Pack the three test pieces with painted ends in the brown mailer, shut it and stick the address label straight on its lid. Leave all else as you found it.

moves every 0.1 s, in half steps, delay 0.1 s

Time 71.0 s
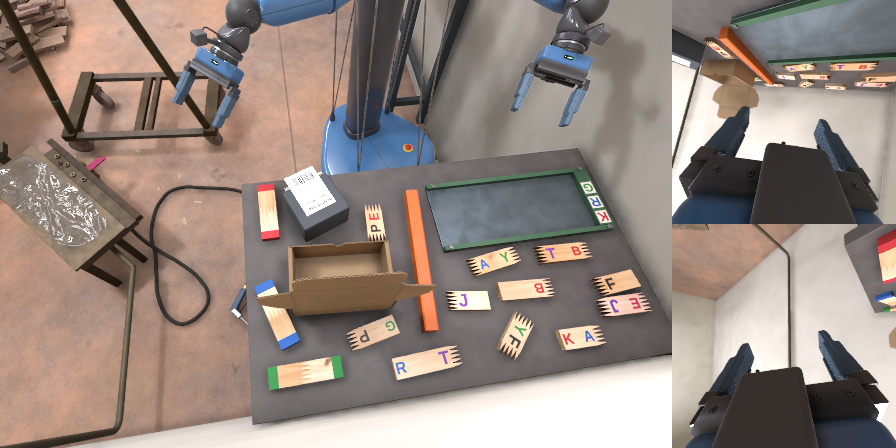C565 R430661392452555431587515452094e521632481 L615647384470554422594503466094e619630507

hold
B501497500
B504490500
B509481500
B514471501
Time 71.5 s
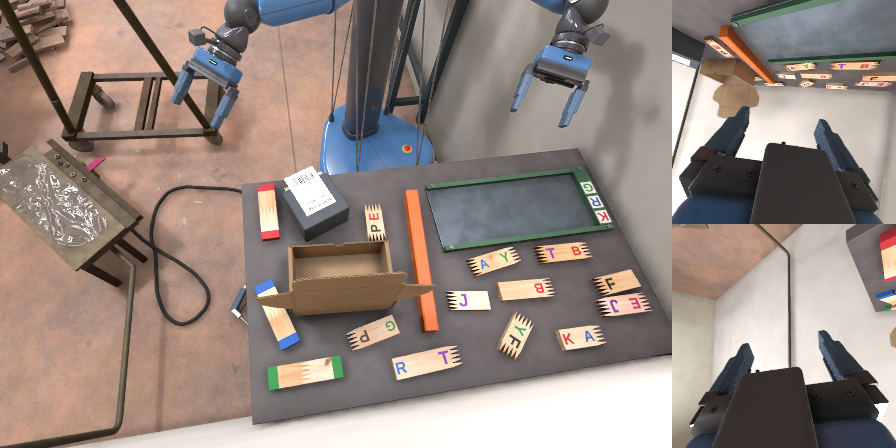C565 R428660390452554431586515452094e519632478 L613647382469554422594503466094e616630504

B517462501
B520455501
B523449501
B526445501
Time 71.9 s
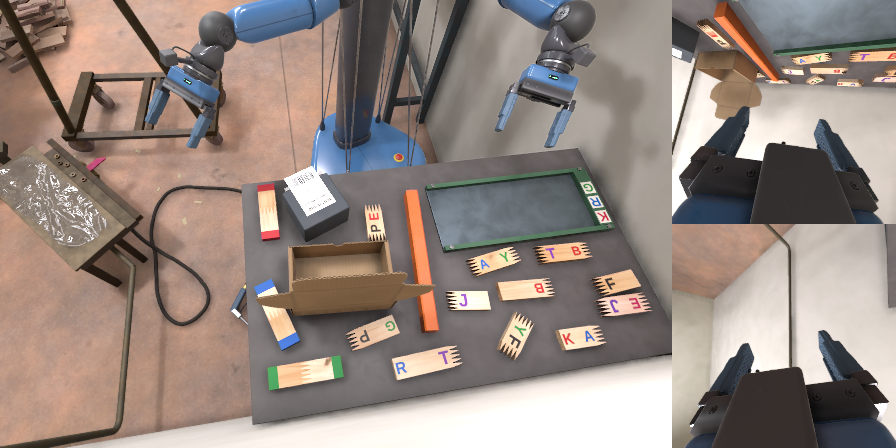C565 R414661372453555431587515453094e506632461 L600647365470554422594503466094e603630488

B527441501
B527440501
B527440502
B527441502
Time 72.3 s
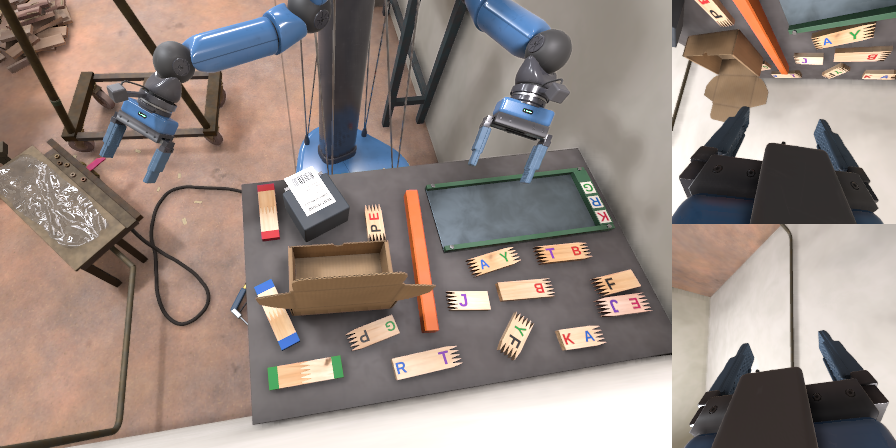C565 R397661349453555431587515453094e487632439 L582647342470554422594503466094e585630466

B526444501
B523448500
B521454501
B518461501
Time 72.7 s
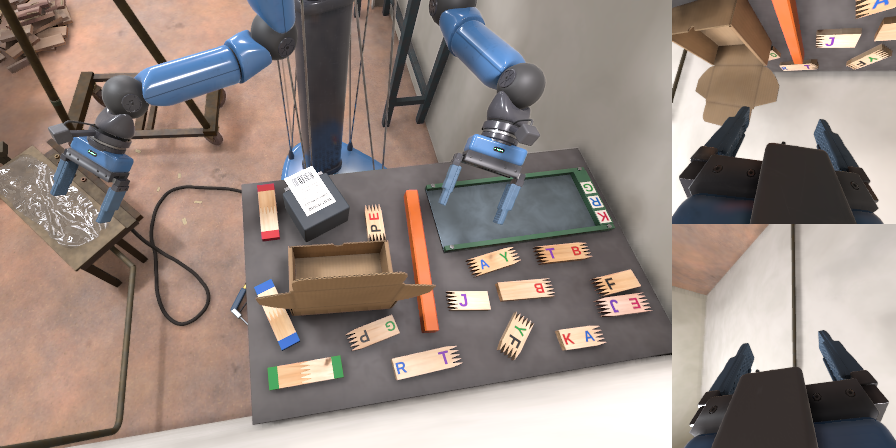C565 R380662328453555431587515453094e472632418 L566647322471555422594503467094e569630446

B514470501
B509479500
B505488500
hold
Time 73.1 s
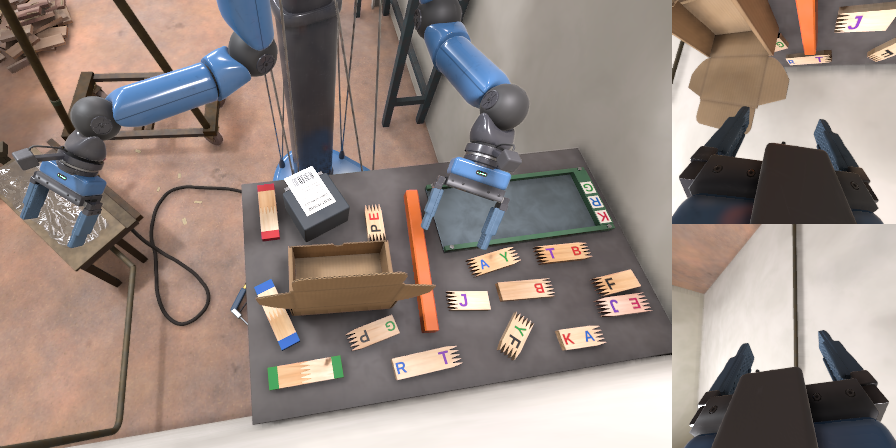C565 R374662319453555431587515453094e465632410 L559647313471555422594503467094e562630437

hold
hold
hold
hold
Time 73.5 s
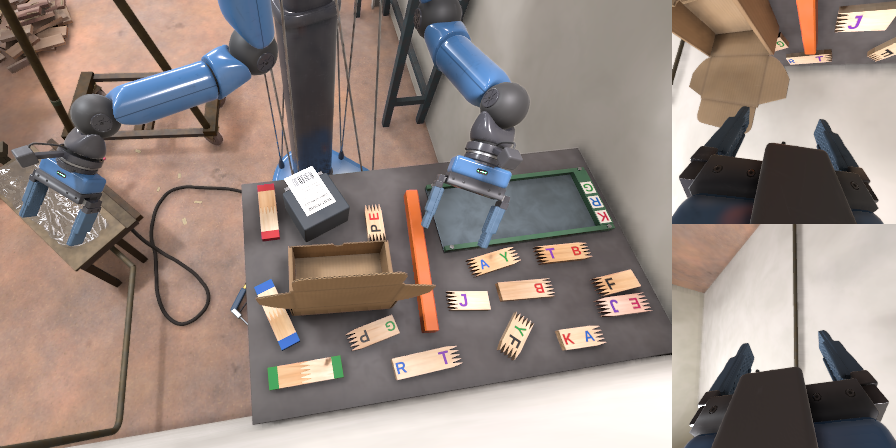C565 R375661321453555431587515453094e465632410 L560647315470554421594503467094e562630438

hold
R511502491507496501468 L504498500499504494460
R528500485513490505500 L515494504499510487460
R547498478520484506500 L526490508497514479460
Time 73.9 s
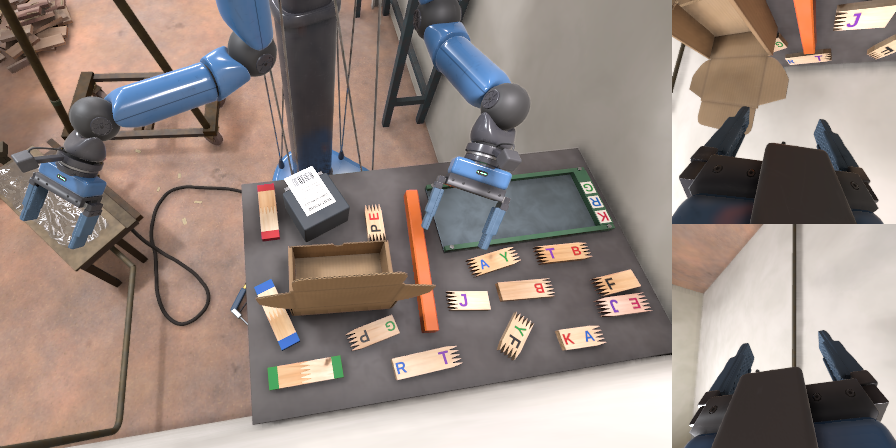C565 R377662318455557432588519457094e465632410 L561647314470556422593499463094e562630437

R562498472525480506500 L534488511497518473500
R567498468527476507500 L537488509497522470500
R566500466529474506500 L535488508497524470460
R565500464529474506500 L534488507497524470462
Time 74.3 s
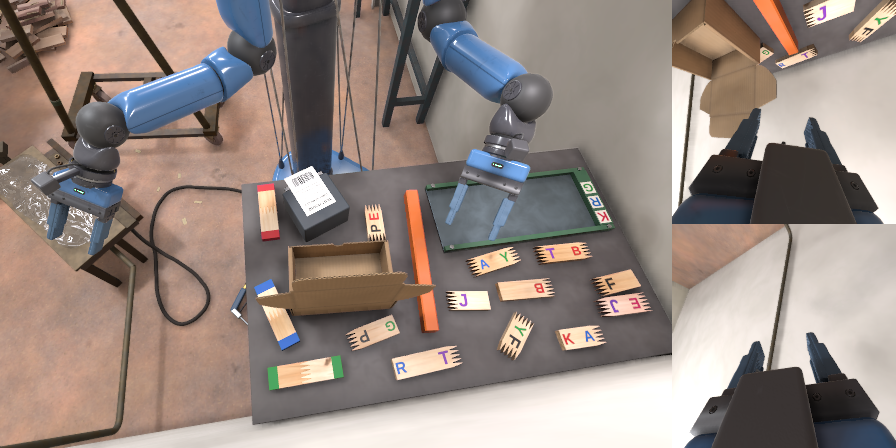C565 R391661311462569438592531478062e463632409 L568644317471560426584478450050e565629435

R565500464527472505500 L532488507497522470500
R564498467524472504500 L533488509497522470500
R567498468526472504500 L535488510497524470500
R567498468524470504500 L535488510498526472500
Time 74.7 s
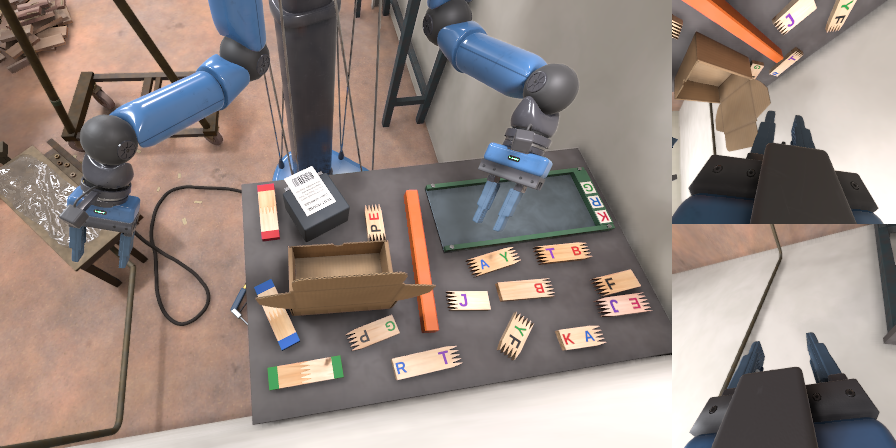C565 R405661304471579446593537504062e460632404 L576641318472565430566460437026e567628432

R567500468523468503500 L535488508498526472500
R568500465522468501500 L535488508497526473500
R566498466522468501500 L535488508497526473500
R567498468522468499500 L535488508499526474500
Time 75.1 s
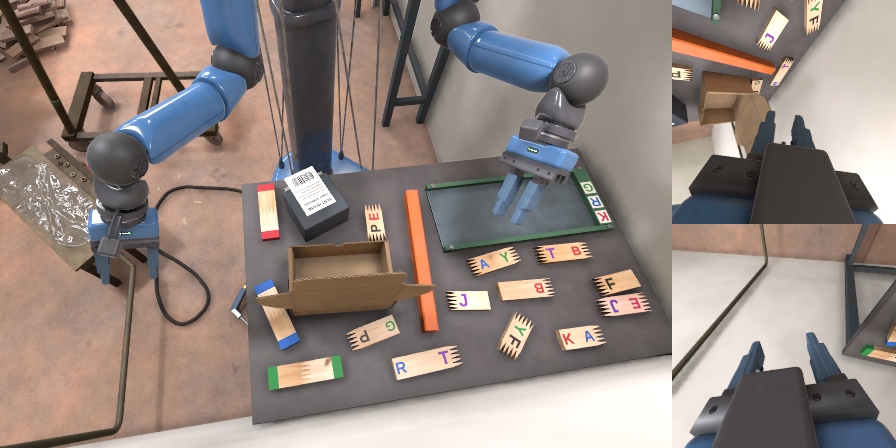C565 R420661297481587454587536533062e458631396 L583639321472570434542447427026e570627428

R567498468519468498500 L535488508499526474500
R567498468517466499500 L535488508497526475500
R565496468517466499500 L535486508497528475500
R567496468516466497500 L535488510497528475500
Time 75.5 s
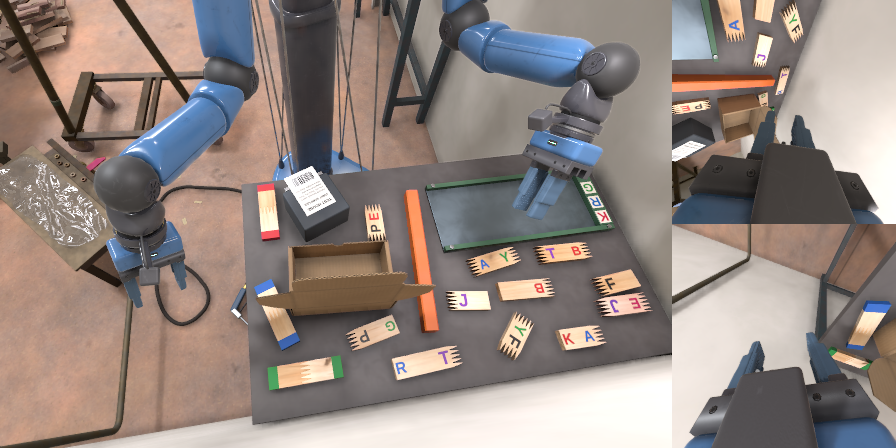C565 R435661289492593464576529558062e457629385 L591636323473574438515440421026e574625424

R567496468515466495500 L535488510498528477500
R567496468515464495500 L534488511500528476500
R567496468515464493500 L533486509498530477500
R567496468512464492500 L535488508498530477500
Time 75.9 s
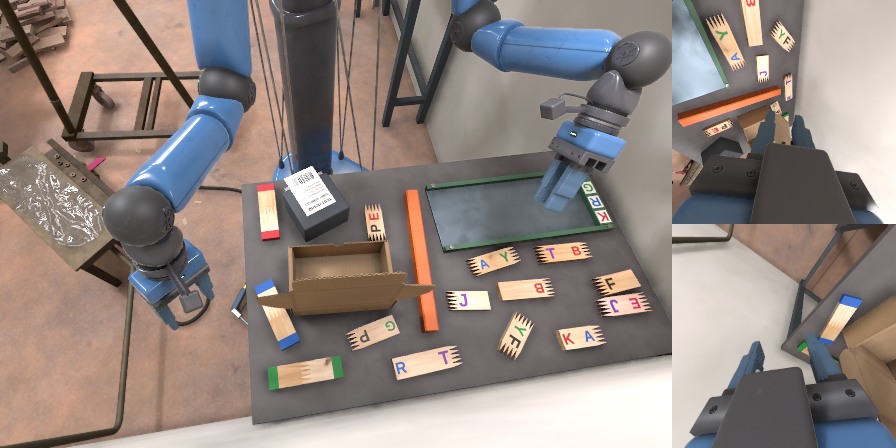C565 R450660282503597475558519579062e458625374 L599634325474578443487439422026e578622421

R567496468512464492500 L535488508498530477500
R565496468511464491500 L535488510499530478500
R567496468508464490500 L535488510499530478500
R567494468508464490500 L534488511499530478500
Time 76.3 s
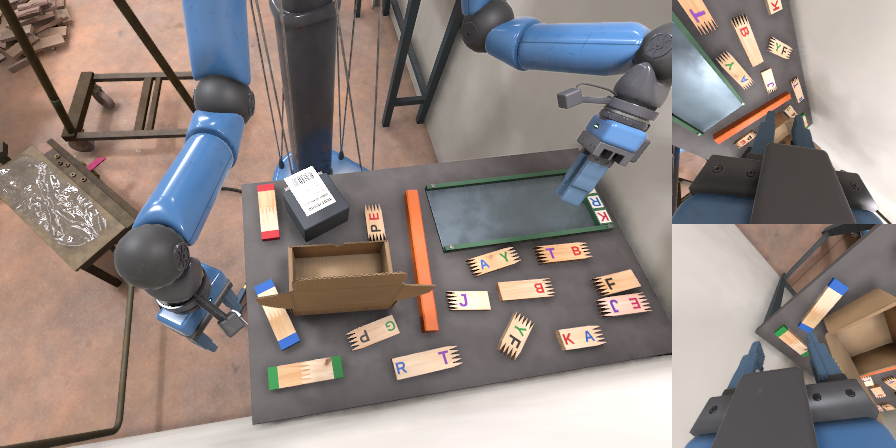C565 R464659275515598485535509593062e460620362 L606631327475582448459443429026e583619417

R567494468508464490500 L535486508499530478500
R567494468506466489500 L535486508500532480500
R565494468505466487500 L533486509500532480500
R563494469504466485500 L534488511498530481500
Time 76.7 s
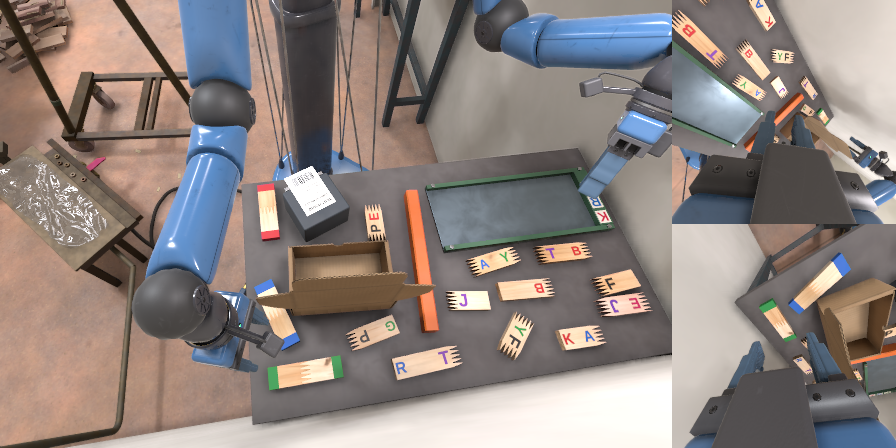C565 R479658268526596496509501600062e463611350 L614628329476585454435451442026e588616414

R561494470502468486500 L531488510499530483500
R552494474501474488500 L526490508500526487500
R541494479499478489500 L522492505499520489500
R527496488500484491500 L515494504500514491500
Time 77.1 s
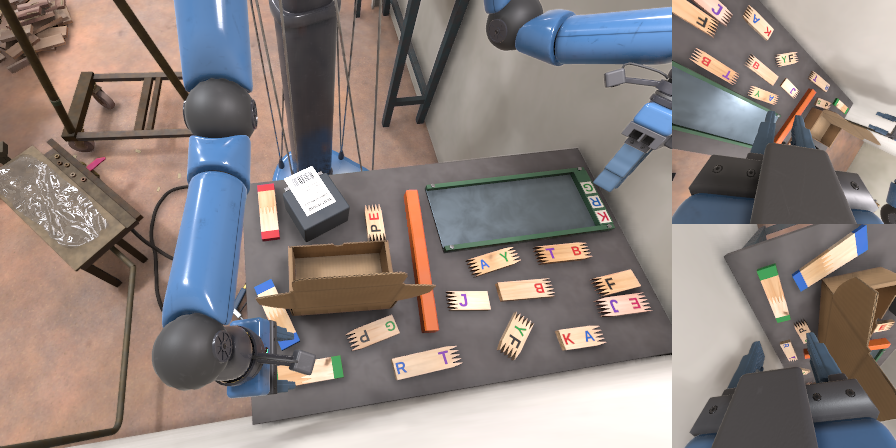C565 R491657262535594505487500599062e466601340 L620626331477588458420458457026e592613412

R516496493500490496500 L508496503499508494500
R507498497 L503498503
R502498499499500498500 L501498502
hold
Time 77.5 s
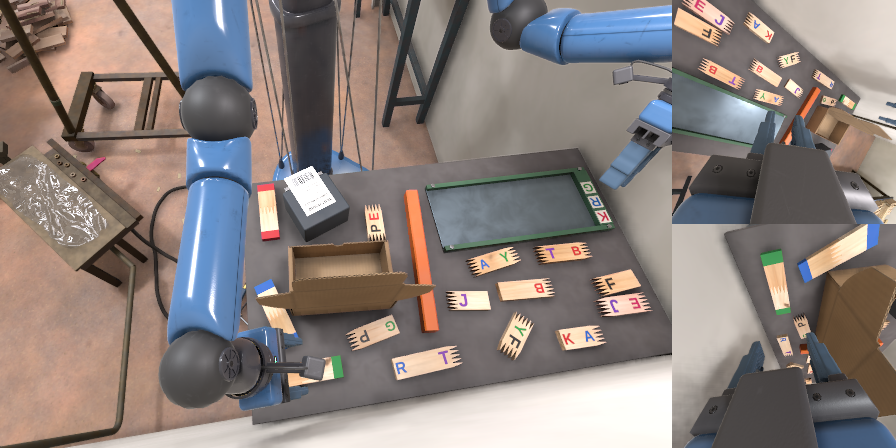C565 R493657261537593506483500599062e467598337 L621626331478588458418460460026e592612412

R500500500
hold
hold
hold
L499498503
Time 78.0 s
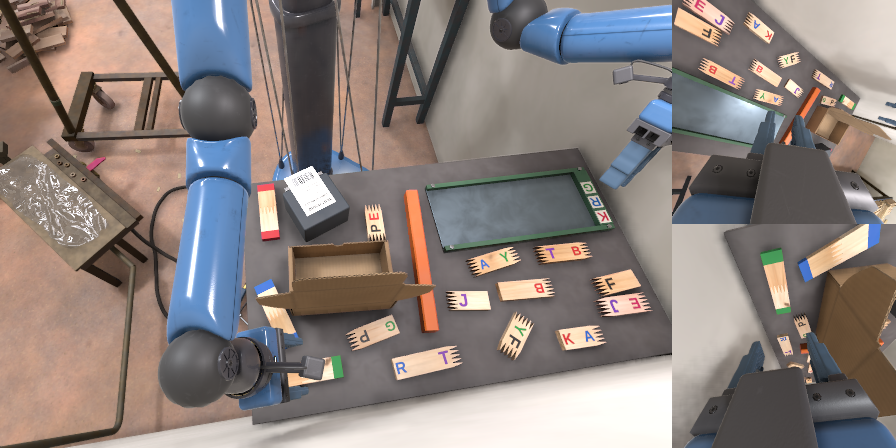C565 R493657261537593506483500599062e467598337 L621626331478588458418460460026e592612412

hold
R501498502 L501500502
L501500502
hold
hold
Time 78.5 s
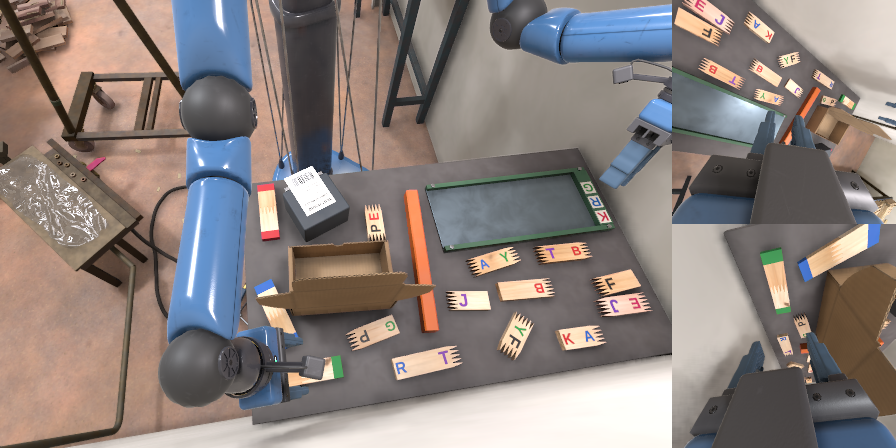C565 R494657261537593506483500599062e467598337 L621626331478588458418460460026e592612412

R498504501 L500504500
R498514501e500512500 L500514500e501512497
R500528500e500530500 L498526501e501528497
R500540500e502540499 L500540500e501540497
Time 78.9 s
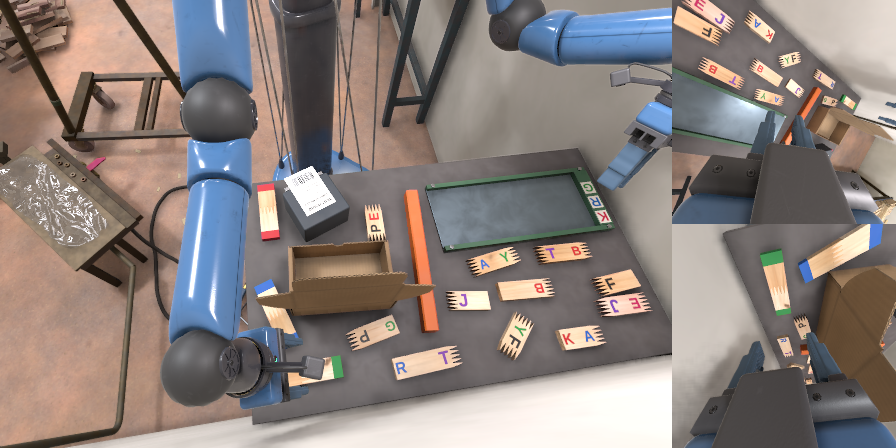C565 R493661261537593506483500599062e467601337 L621629331478588458418460460026e592615412

R500550500e501540497 L500550500e498544501
R500548500e500538500 L500550500e499542503
R500542500e500538500 L500542500e500538500
R500536500e500538500 L501536502e501538497
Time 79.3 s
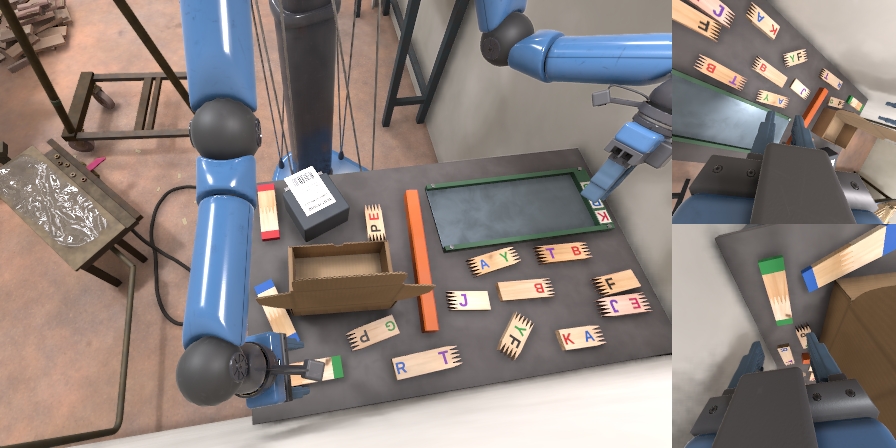C565 R493671261537593506483500599062e467610337 L621640331478588458418460460026e592625412

R501536502e500540500 L499536503e501538497
R501536502e500540500 L500534500e501538497
R500538500e500540500 L500536500e501538497
R500540500e500540500 L500540500e501540497
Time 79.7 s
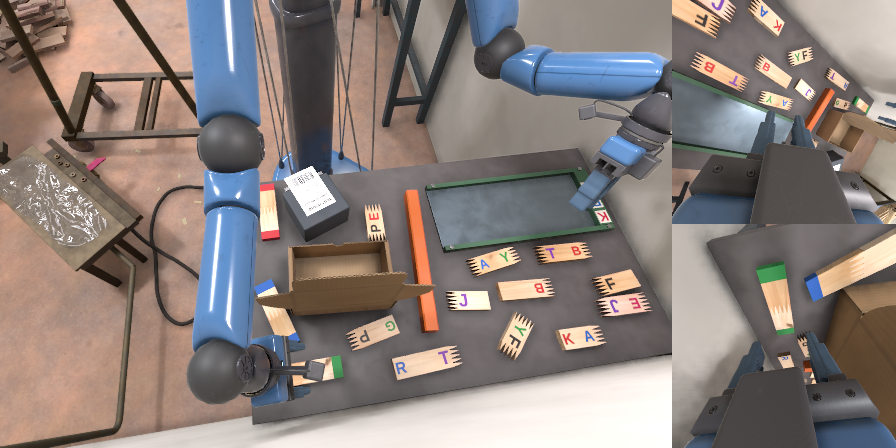C565 R494680261537593506483500599062e467619337 L621648331478588458418460460026e592633412

R500538500e500540500 L500540500e500540500
R498534501e500540500 L500534500e501538497
R498524501e500540500 L499524503e504534494
hold
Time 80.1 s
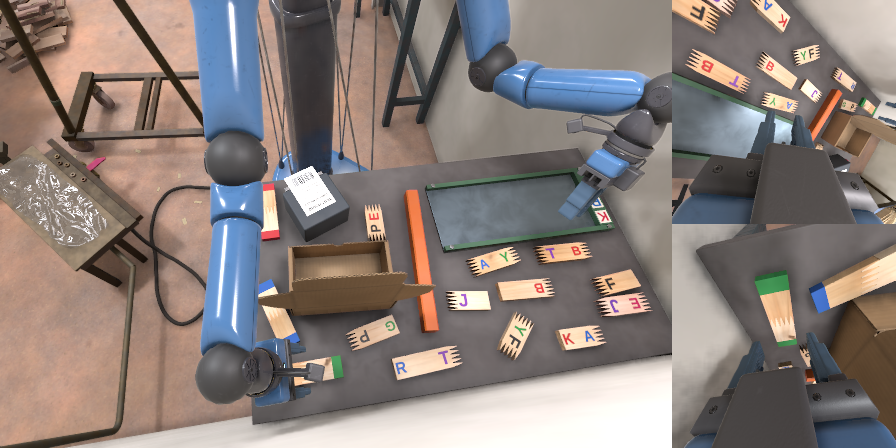C565 R493687261537593506483500599062e467628337 L621655331478588458418460460026e592642412

hold
hold
hold
hold
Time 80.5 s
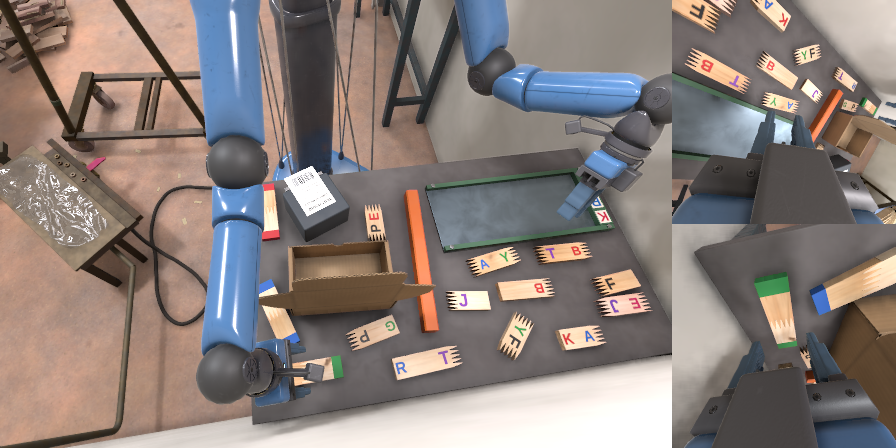C565 R493687261537593506483500599062e467628337 L621655331478588458418460460026e592642412

R503516501
R507534501
R512550501
R513554500 L500500500
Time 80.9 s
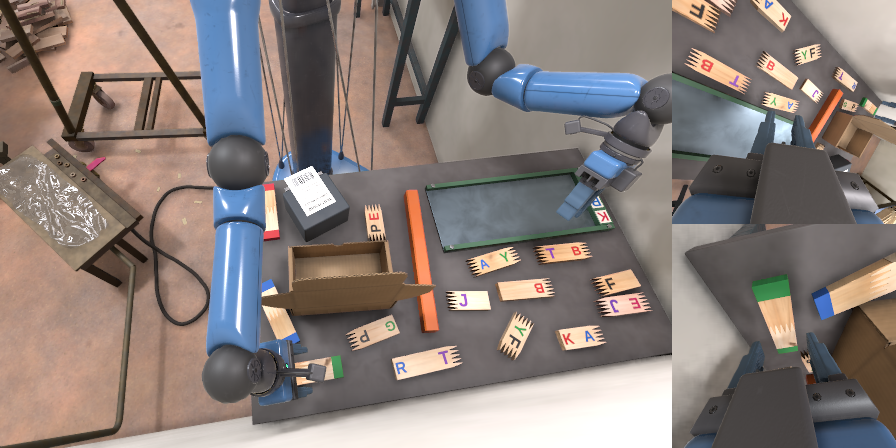C565 R495694261537593506483500599062e467627337 L621656331478588458418460460026e592642412

R509546500
R503530501
R500514500
R498504501
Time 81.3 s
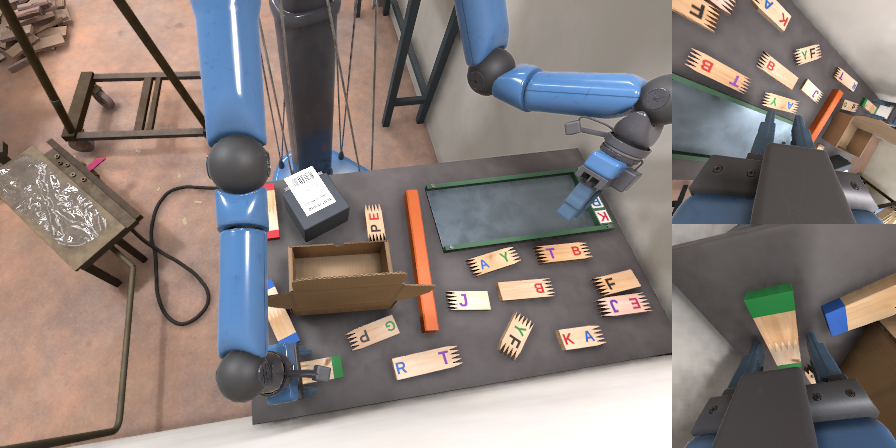C565 R496701262537593506483500599062e468624334 L621656331478588458418460460026e592642412

hold
R500500500501500502460
R500500500501500502460
R500500500500500500460
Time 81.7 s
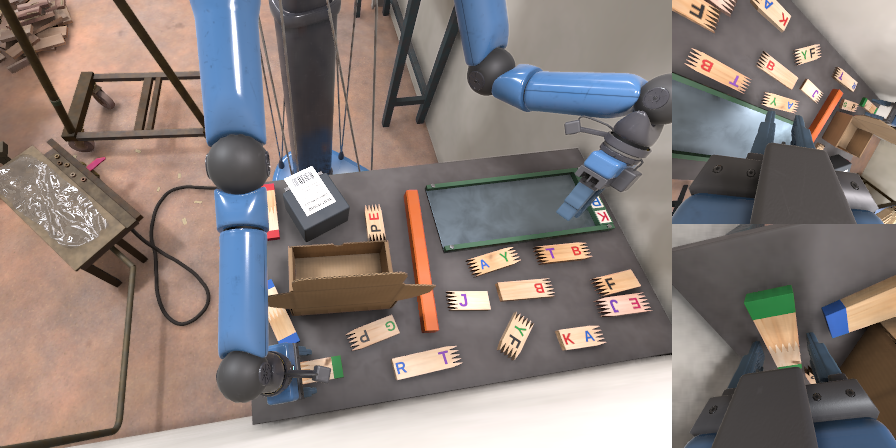C565 R496701261536593506483500599062e468624334 L621656331478588458418460460026e592642412

hold
R501500502500500500460
R501500502500500500460
R501500502500500500490
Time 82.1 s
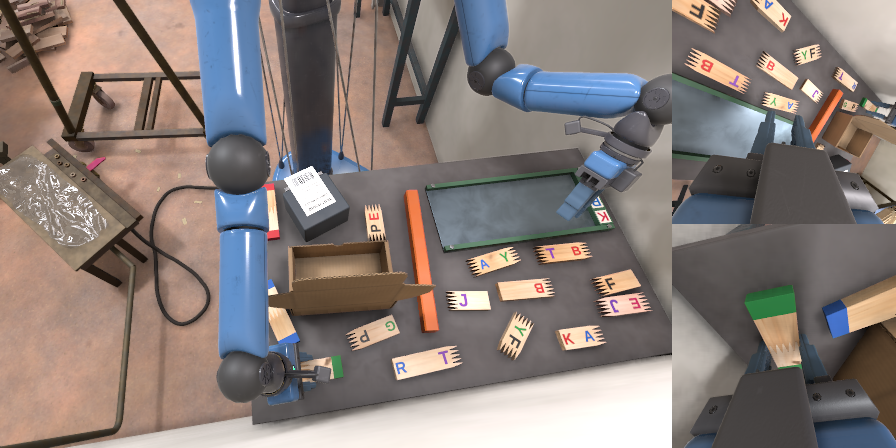C565 R496701261537593506483500599041e468624334 L621656331478588458418460460026e592642412

R500500500500500500490
R500500500500500500490
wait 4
R500494500 L500494500
R500482500e500484500 L500482500e501482497
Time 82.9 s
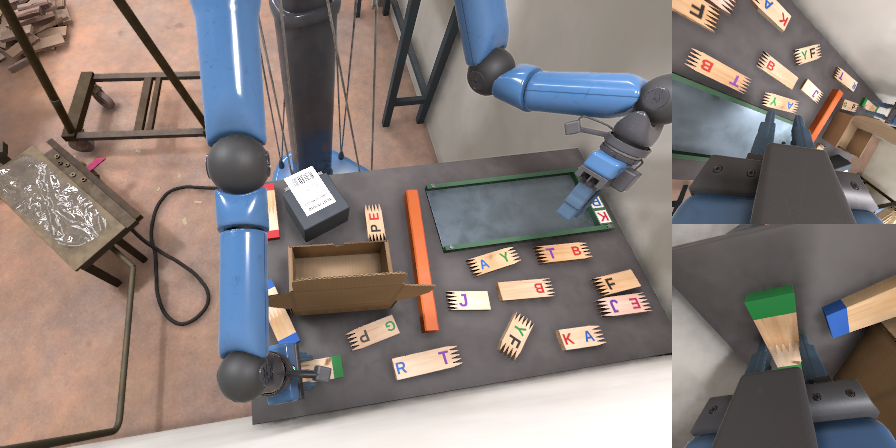C565 R496701261537593506483500599041e468624334 L621655331478588458418460460026e592642412

R498466501e500464500 L500466500e501464497
R498452501e500456500 L498454501e501454497
R499448503e499462503 L499450503e501454497
R501450502e501462502 L499452503e503456497
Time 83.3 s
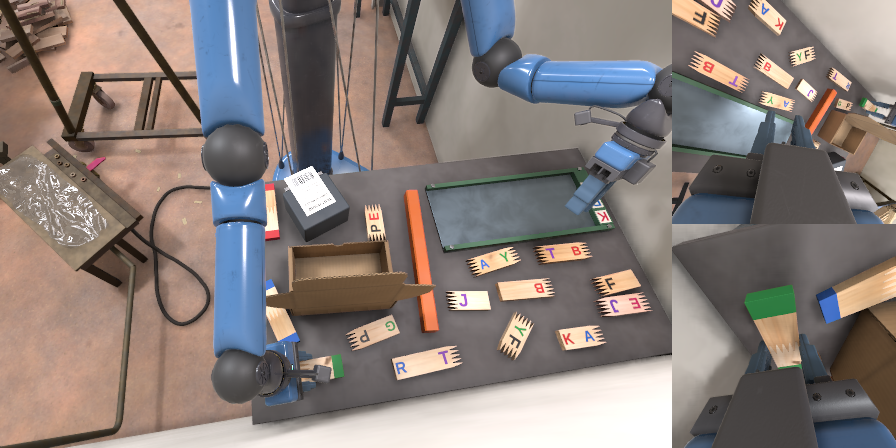C565 R496692261537593506483500599041e468616335 L621646331478588458418460460026e593633411

R501462502e501456497 L500462500e500458500
R500478500e499460494 L500478500e498470501
hold
hold
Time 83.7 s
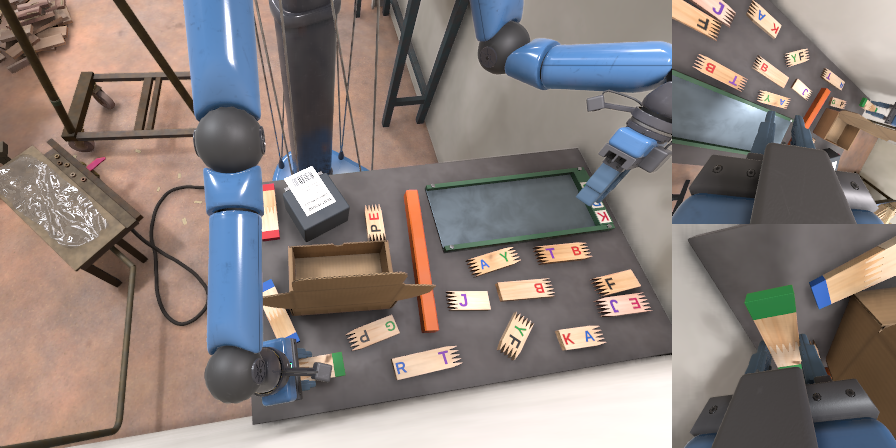C565 R496686261537593506483500599041e468609334 L621641331478588458418460460026e592627412

hold
hold
hold
B499502497
B497504486
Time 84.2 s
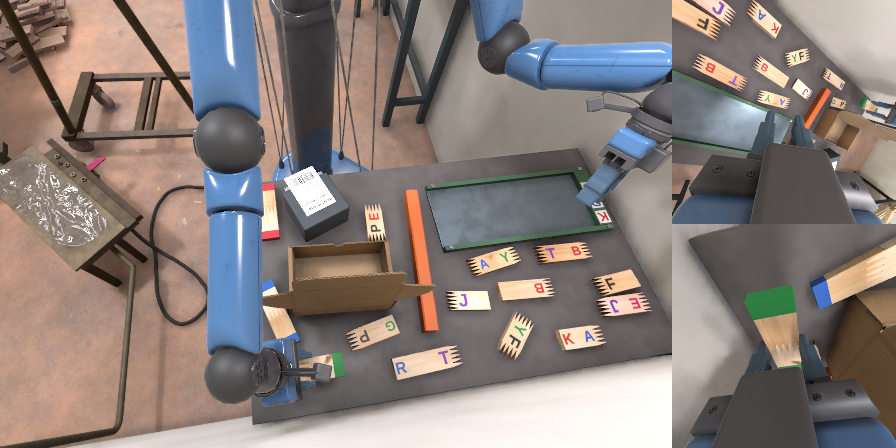C565 R496686261537593506483500599041e468609335 L621641331478588458418460460026e592627412

B495507471
B493509457
B491512445
B490514436
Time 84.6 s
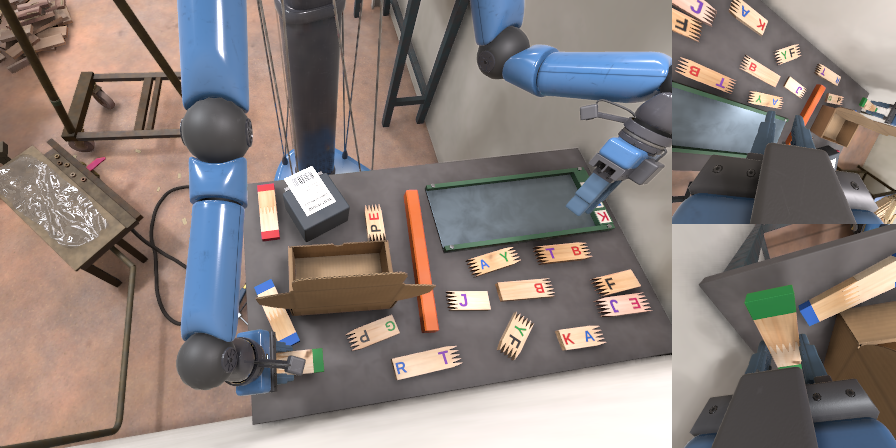C565 R479687266537593503493500600041e456609344 L611641323473588461414460468026e589627405

B489516431
B489517429
L503500501 B489516430
B490515435
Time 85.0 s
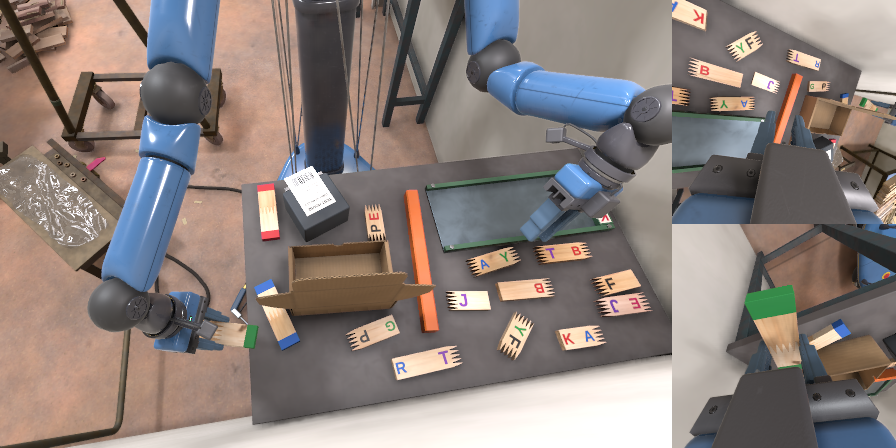C565 R445686283537593495514500599041e439609363 L585641310466588467409460487026e582627395

B491513444
B493510455
B495507467
B498503482
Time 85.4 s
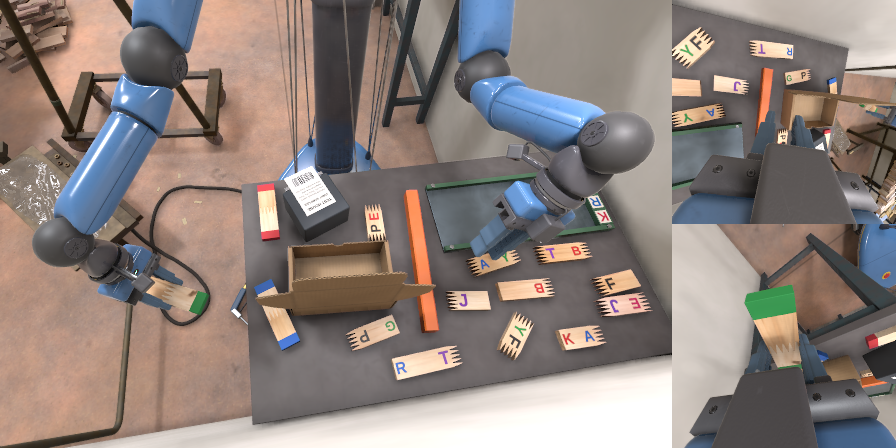C565 R422686300536593489530500595041e430609378 L565641304461588473408460502026e576627389

hold
hold
hold
hold
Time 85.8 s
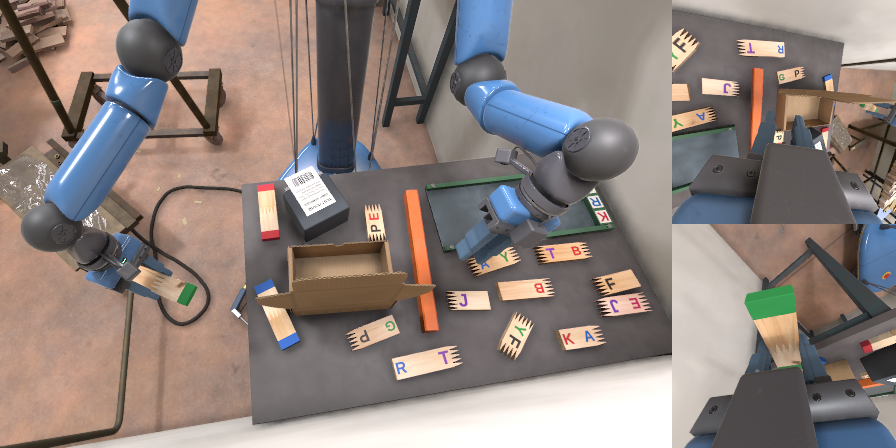C565 R419687301535593488532500595041e429609379 L563641303461588474408460503026e575627388

hold
R519490502500498500500 L498500501498506496500
R541484503498496501500 L495504498497514493500
R571480505497492499500 L491506495493524490500
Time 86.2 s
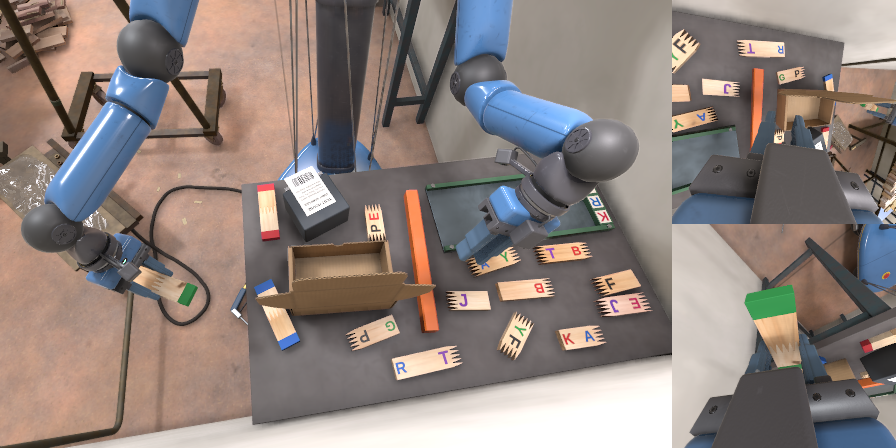C565 R422685302535593488531500595041e433614381 L562641303461589474408462507026e575627388

R594478508497488499500 L490508493492532488500
R603478510497486499500 L490510493492534486500
R606480511499486498500 L491510495493534485500
R605484509499488498500 L489510496493536485500
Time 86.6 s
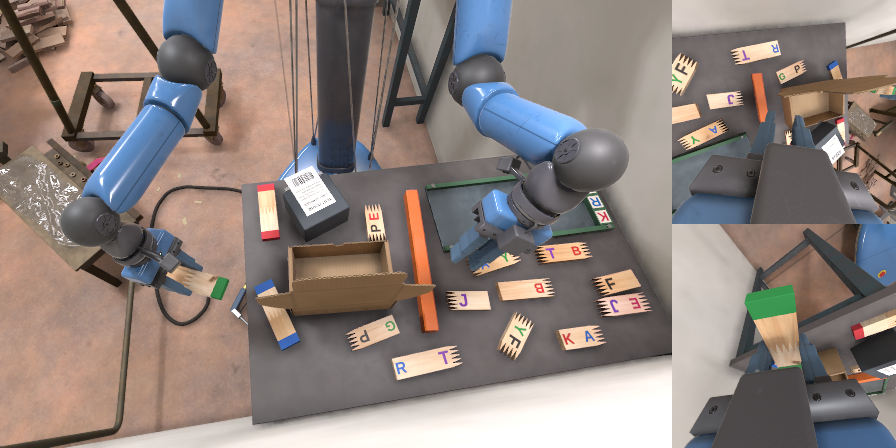C565 R442681303536593489523502597041e444623387 L560643302464591478409472530026e573625385

R604488507500488500500 L487508495492536486500
R605490509502486499500 L488510492492536488500
R607492508502486499500 L488510492494536487500
R608496510500486500500 L489510494494536487500
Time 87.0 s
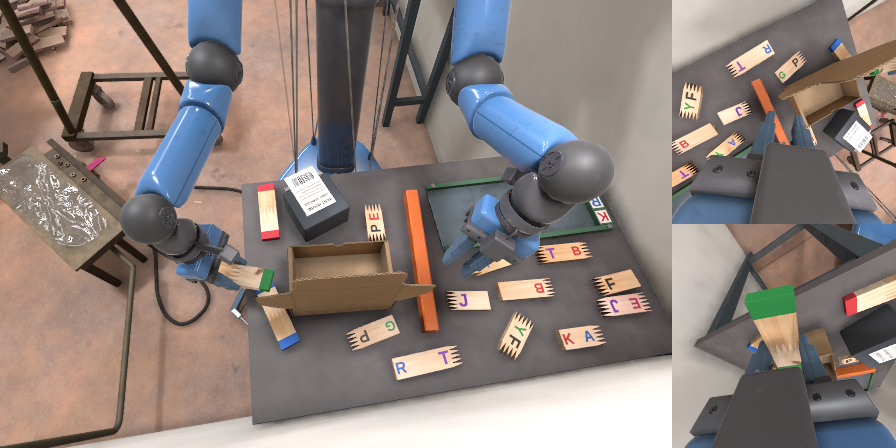C565 R466678305537593494513502599041e454626389 L558646300468593483419482556026e571623383

R606496511500486500500 L489508494495536489500
R605496509501486497500 L489508494495536489500
R603498510501486497500 L489510494495536489500
R599498510500488500500 L489510494496536491500
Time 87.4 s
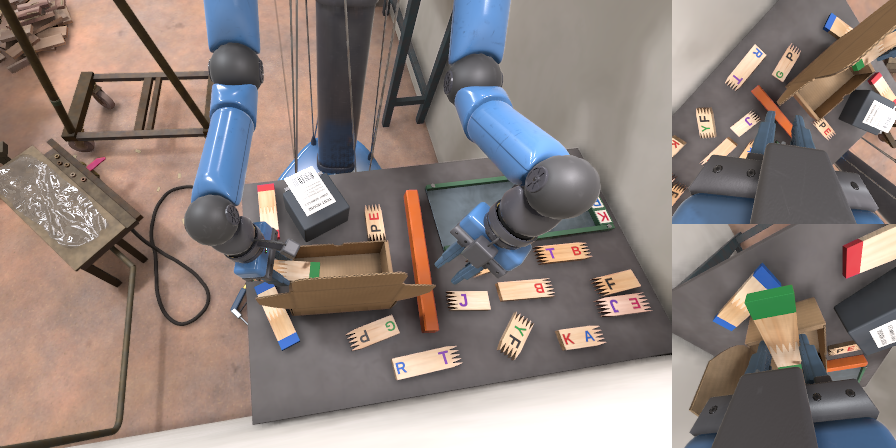C565 R489678308538593498502501600041e463626389 L555648299472595488436491577026e569621380

R594500508501488502500 L489508494496536491500
R580502507502490499500 L489510494496536491500
R562500507502492499500 L489512494498536490500
R542500505500494500500 L489510494499536492500
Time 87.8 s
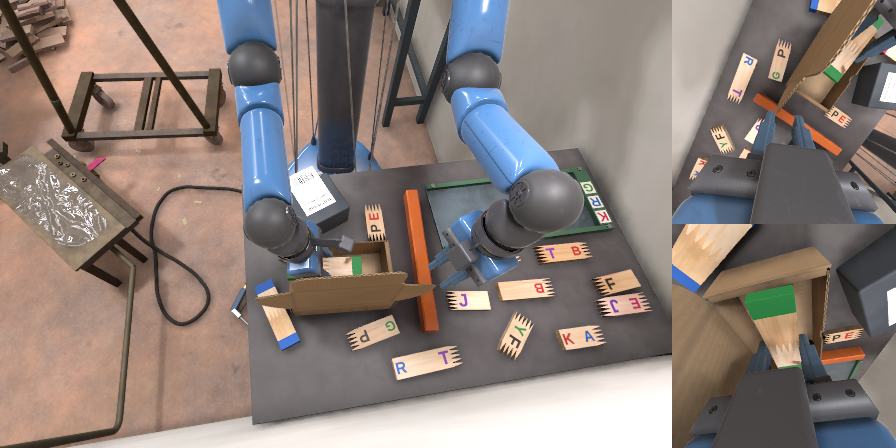C565 R508678310537593502494500600041e471624387 L553651298476597492460497592026e566618377

R526500504 L489510494498534495500
R512498501 L489510496498530495500
L492508497498524495500
L495508498498516496500
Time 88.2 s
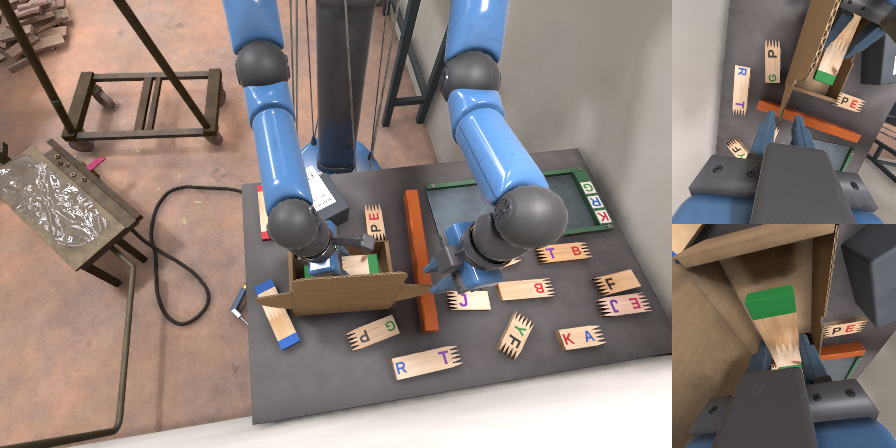C565 R513678310537593503492500600041e473623386 L550653296480598497484500599026e564616375

L496510500501510497500
hold
hold
hold
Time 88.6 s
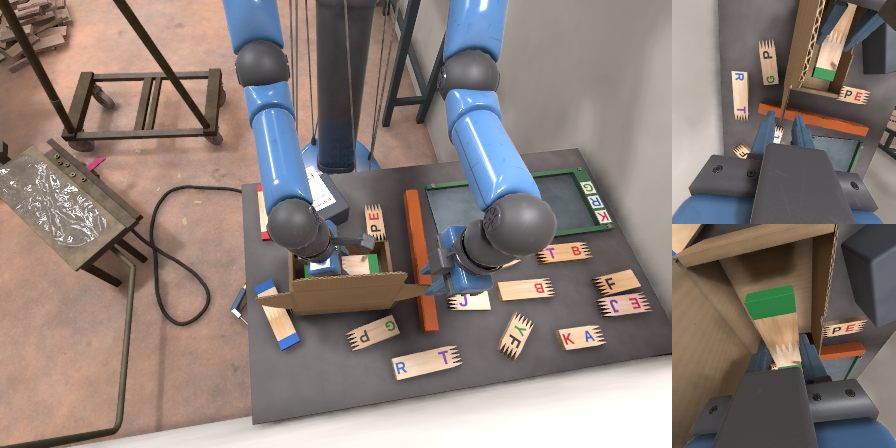C565 R513678310537593503492500600041e473623386 L550654296481598498490500599026e564615375

hold
hold
R498498501 L497498499
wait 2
R500500500
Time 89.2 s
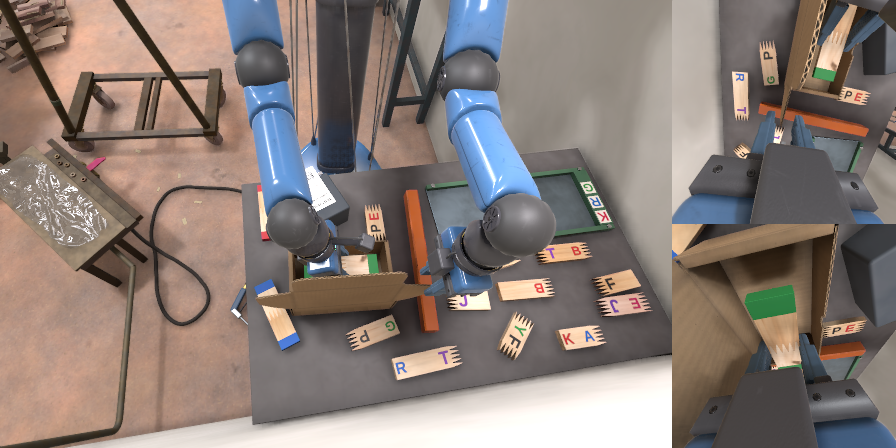C565 R513678310537593503492500600041e473623386 L549654296481598498490500599026e564615375

L501500502
R500500500
R500512500
R500528500
R500550500
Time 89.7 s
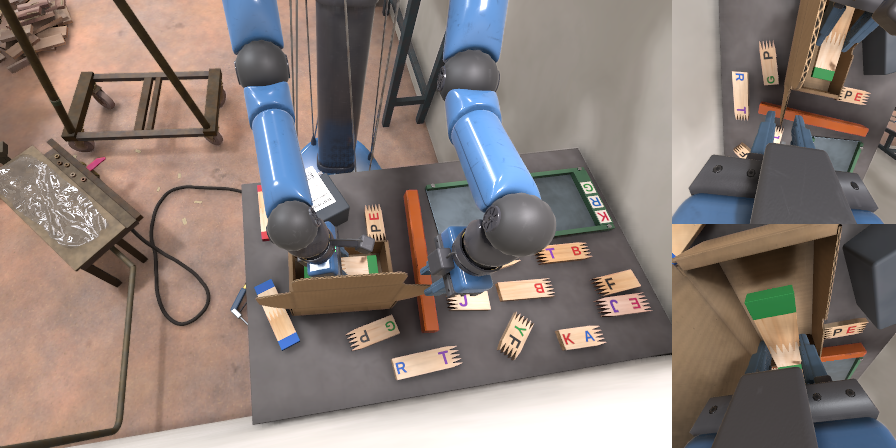C565 R513681310537593503492500600041e473623386 L549654296481598498490500599026e564615375

R500566500
R498568501
R499562503500500500500
R500546500
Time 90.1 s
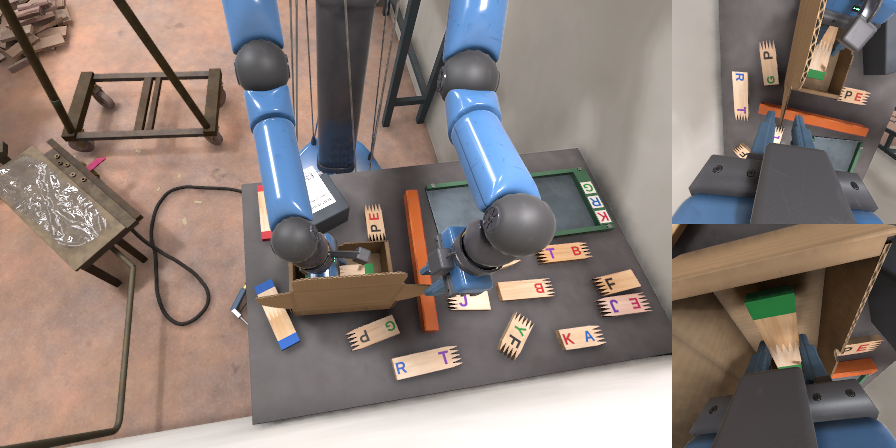C565 R513696310537593504492500600041e474620383 L549654296481598498490500599026e564615375

R500530500
R500514500
R501506502500500500517
hold
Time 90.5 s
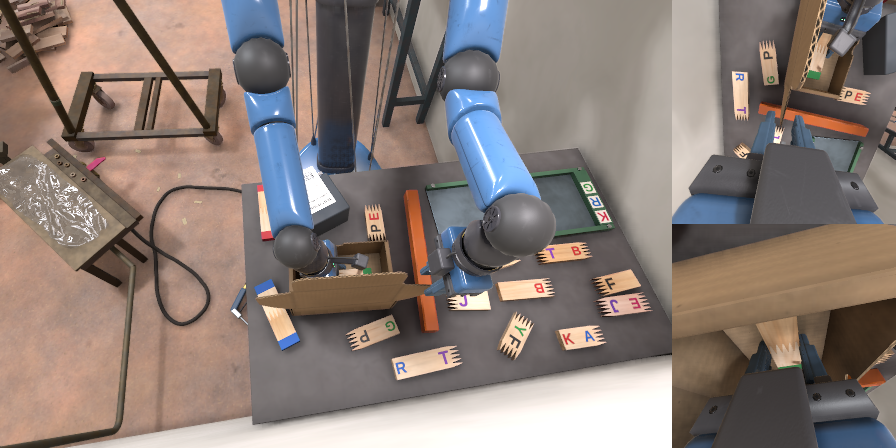C565 R513700310537593503492500600041e474617381 L549654296481598498490500599026e564615375

hold
hold
hold
hold
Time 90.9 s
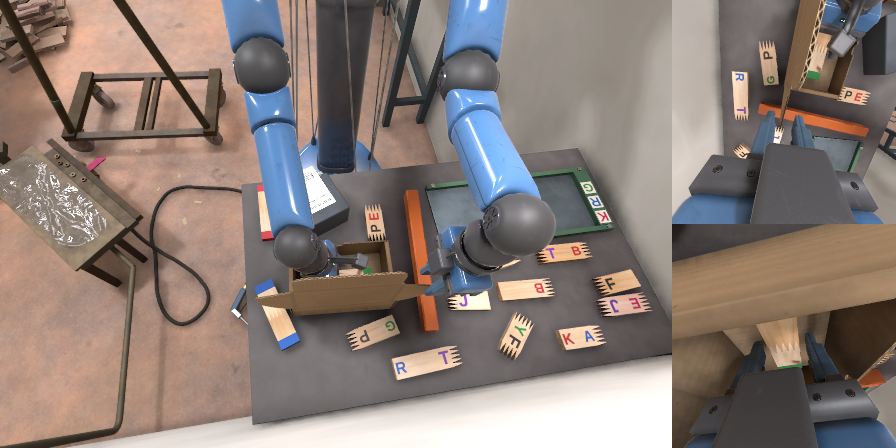C565 R513700310537593503492500600058e474617381 L549654296481598498490500599026e564615375

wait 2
R500478500
R500452500
R498428501
R499414503500498500500
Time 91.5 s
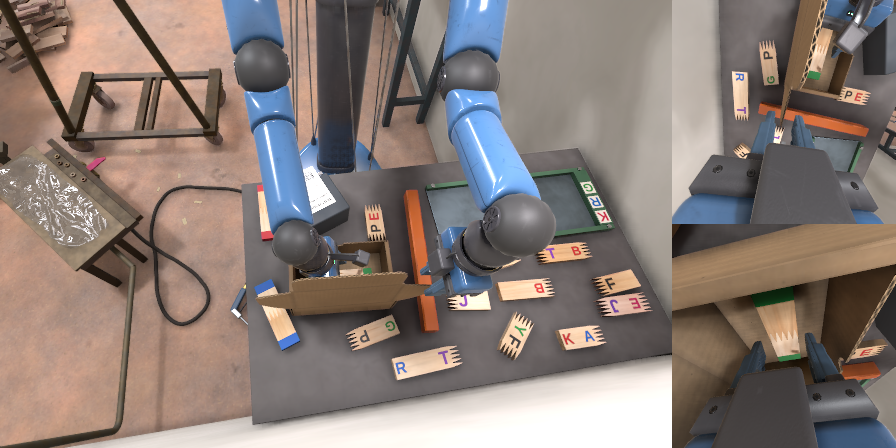C565 R513691310537593503492500600058e473621385 L549655296481598498490500599026e564615375

R496422506498496501500
R491442513496494502495
R480466524492486506500
R467484535486478508500
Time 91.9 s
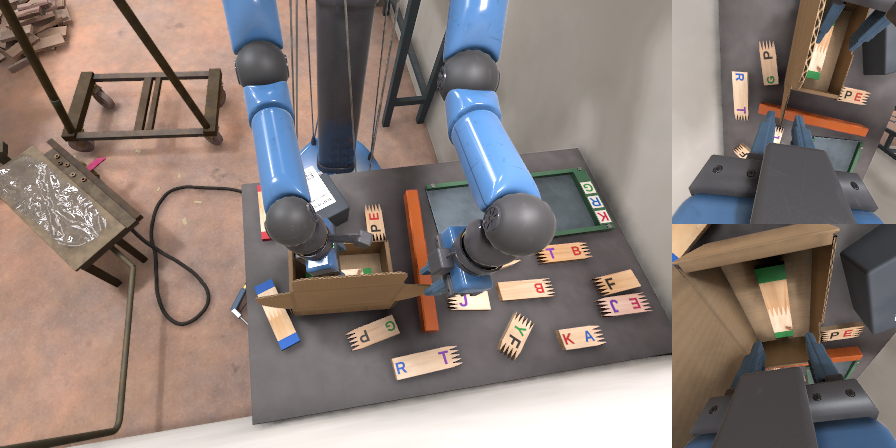C565 R510678313535594501486504599058e472626390 L549654296481598498490500599026e564615375

R459494545484472509500
R455496551483470512500
R455498551483470512500
R456500549483470512500
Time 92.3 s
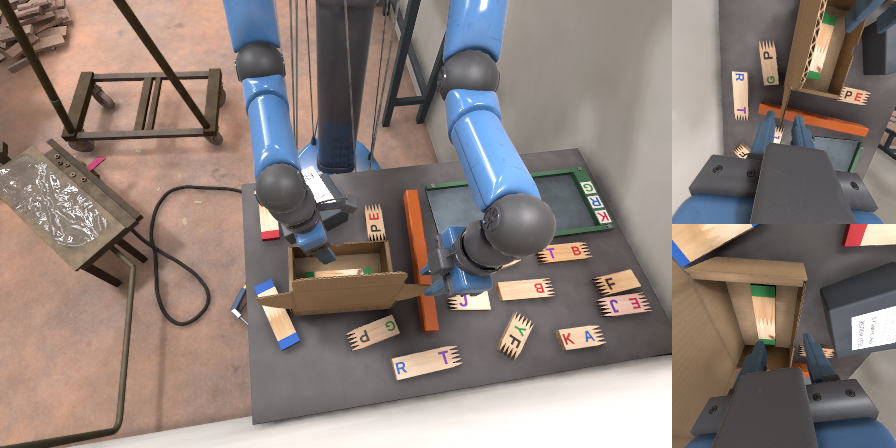C565 R501677323528596496464514592053e468635402 L549654296481598498490500599026e564615375

R457500546484468514500
R457500546484468514500
R459502545484470514500
R460502547484470514500
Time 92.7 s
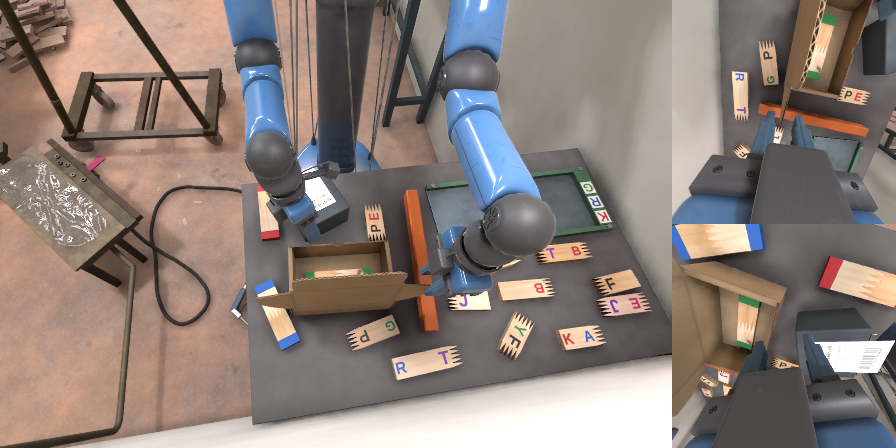C565 R491677333520597489442521579053e465641415 L549654296481598498490500599026e564615375

R460502547484468514500
R461502544485468516500
R462504542487470515500
R464504541487470515500
